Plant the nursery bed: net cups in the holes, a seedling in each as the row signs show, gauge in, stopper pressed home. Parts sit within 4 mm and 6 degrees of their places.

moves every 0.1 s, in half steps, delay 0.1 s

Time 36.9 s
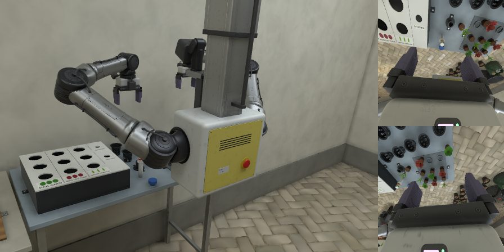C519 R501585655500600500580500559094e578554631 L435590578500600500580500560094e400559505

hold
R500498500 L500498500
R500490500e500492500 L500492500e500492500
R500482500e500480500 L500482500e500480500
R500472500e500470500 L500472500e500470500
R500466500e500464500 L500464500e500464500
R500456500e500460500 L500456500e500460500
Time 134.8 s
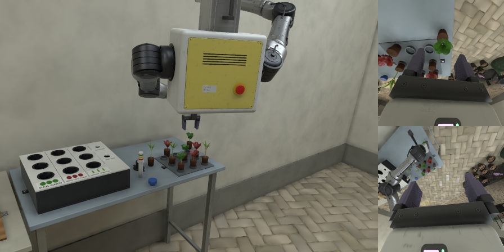C519 R545516669500600500596500528094e609485620 L511645655500600499593501537066e457575598

L497512501
hold
hold
hold
L499518502
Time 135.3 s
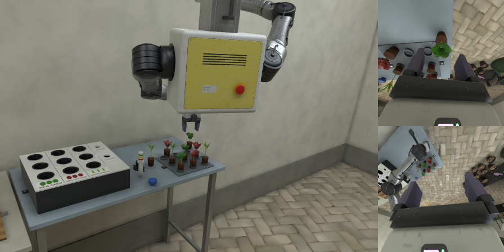C519 R545516669500600500596500528094e609485620 L512648656500600500593500537066e460576598

L499538502
L501554498
L498554499500500500497
L498548499
L500534500
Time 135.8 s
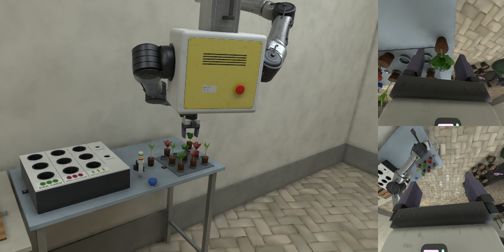C519 R545516669500600500596500528094e609485620 L511658656500600500593500537064e465580596

L502518501500500500497
L499506502
L499500502500500500497
hold
L500500500500500500497
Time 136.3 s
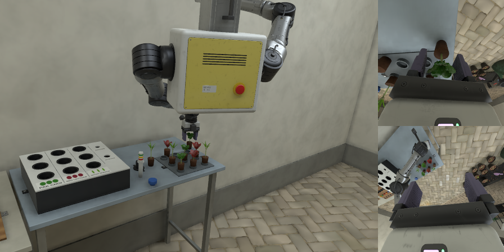C519 R545516669500600500596500528094e609485620 L511662656500600500593500537057e469582595

hold
L500500500500500500497
hold
L500500500500500500497
hold
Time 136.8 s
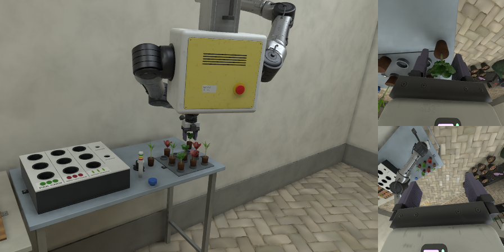C519 R545516669500600500596500528094e609485620 L511662656500600500593500537048e469582595

L500500500500500500497
hold
hold
hold
L500500500500500500497
L500500500500500500496
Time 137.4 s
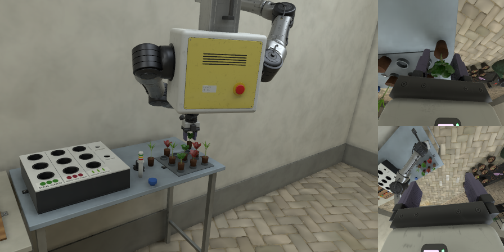C519 R545516669500600500596500528094e609485620 L511662656500600500593500537045e469582595

hold
hold
L498474499
L495448496501500498497e450474516
L480420491500500500496
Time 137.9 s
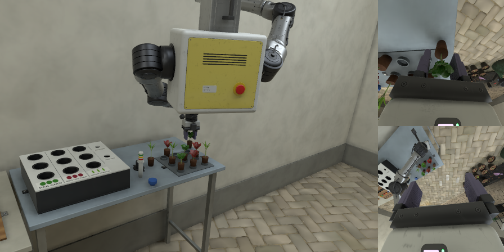C519 R545516669500600500596500528094e609485620 L512659655500600500593500537041e468582595

L463410478500500500509
L443414465500500500497
L425428454
L413444446e380470480
L406460441498500499509e382474468
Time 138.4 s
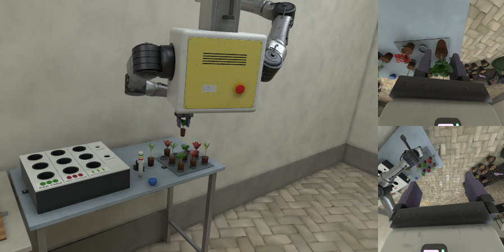C519 R545516669500600500596500528094e609485620 L498638648500600501593500536040e441573596

L403472440497500501497e390480458
L401480439497500501496e397484450
L401488439498500499509e399484443
L399494437e404486436
L399496437e410486430
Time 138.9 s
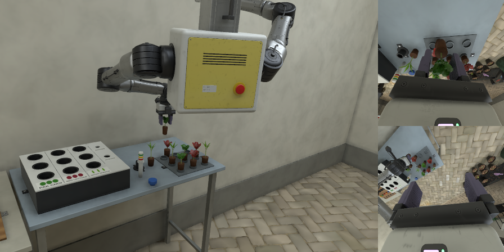C519 R545516669500600500596500528094e609485620 L473632632500600500593500536039e413567585

L399498437499500502509e416484426
L401498439e422484421
L401498439e427480419
L401498439e433476414
L401498439e440474413
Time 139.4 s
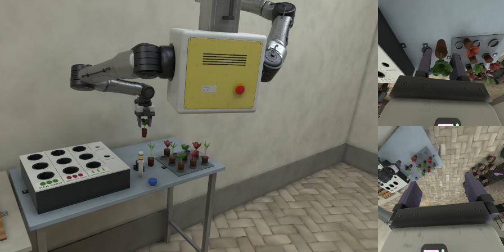C519 R545516669500600500596500528094e609485620 L447631615500600500593500536039e391563565

L403498440e444472408
L401498437e451472406
L401498439e458472404
L401498439e464470404
L401498439e472468407
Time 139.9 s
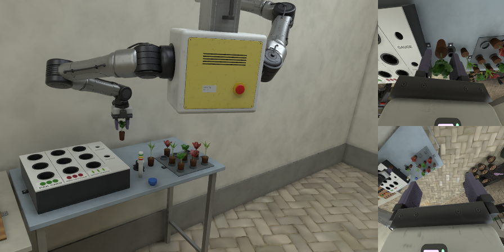C519 R545516669500600500596500528094e609485620 L421631599500600500593500536039e377556540

L401498437
L403498438
L403498440
L401498439
L401496439
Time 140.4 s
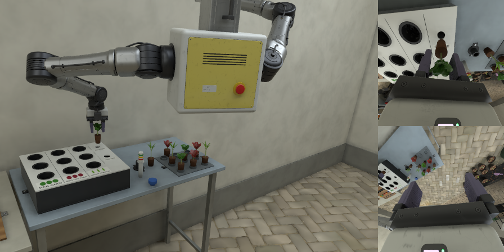C519 R545516669500600500596500528094e609485620 L395630583500600500593500536039e371548516

L401496439
L401498439
L401498437
L403496440
L401496439
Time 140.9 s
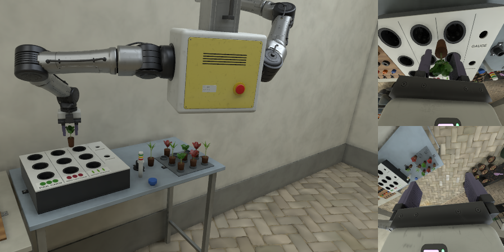C519 R545516669500600500596500528094e609485620 L370629567500600500593500536039e372541498

L403498440
L406500441
L415502446499500502500
L431506456
L448510469
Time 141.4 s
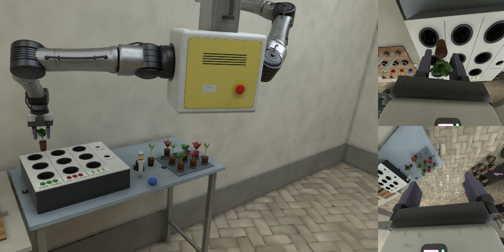C519 R545516669500600500596500528094e609485620 L346629552499600500593501536039e373537490

L469514480
L486516491
L496512499
hold
hold
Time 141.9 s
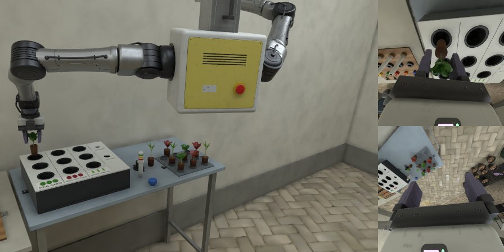C519 R545516669500600500596500528094e609485620 L340632548499600500593501536039e373537491

hold
L499520502501500498500
L499544502
L501562503
L502564501
L500554500
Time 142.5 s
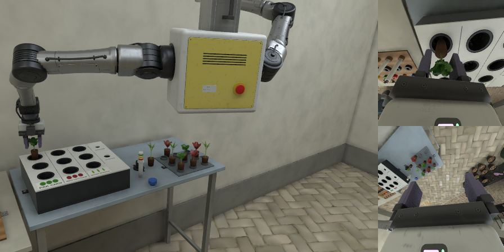C519 R545516669500600500596500528094e609485620 L340640548500600500593500536039e372541495

L498540499500500500523
L500522500
hold
hold
L501500498
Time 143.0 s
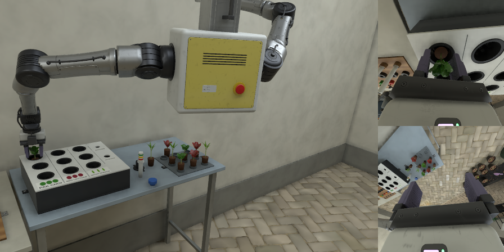C519 R545516669500600500596500528094e609485620 L340649548500600500593500536047e372545500

hold
hold
hold
L500476500
L502450501
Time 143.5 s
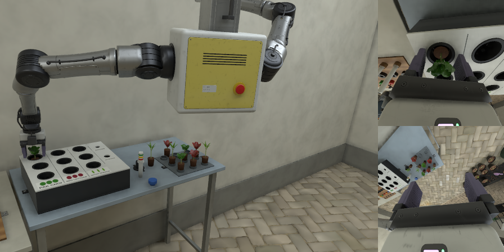C519 R545516669500600500596500528094e609485620 L340649548500600500593500536062e372545500

L509422503500498500500
L523410506500498500504
L547412510502498501500
L569426514502496501500
L591452520
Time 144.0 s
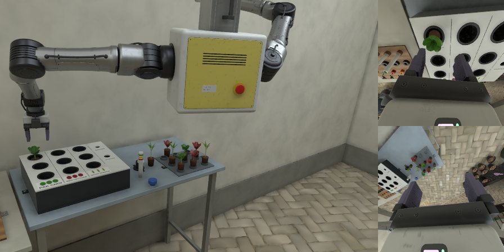C519 R545516669500600500596500528094e609485620 L347628550499600501593500537062e374536489

L603478522503496499500
L610498524503494499500
L609508522502494501500
L610512524502496501500
L611514523502496501500
